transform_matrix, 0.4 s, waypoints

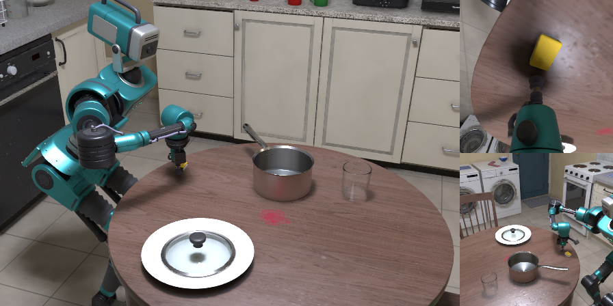R 358 -185 11, 0 0 -100, 78 62 -1, 0. Camera 984 -1515 858, -29 83 -47, 95 33 0
matrix: -0.620 0.785 -0.005 0.358 0.785 0.620 -0.003 -0.185 0.001 -0.006 -1.000 0.011; gripper: 0.000

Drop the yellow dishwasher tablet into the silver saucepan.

matrix: -0.620 0.785 -0.005 0.359 0.785 0.620 -0.003 -0.184 0.001 -0.006 -1.000 0.020
